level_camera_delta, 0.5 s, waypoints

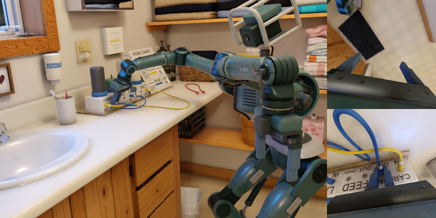R -272 386 1606, -43 87 25, -49 0 -87, 14. L 232 320 658, 0 100 0, 25 0 -97, 110. Base. Camera 442, -1 26 96, 100 5 0

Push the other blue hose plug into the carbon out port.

R502499499500499500518 L500500500 B500500500
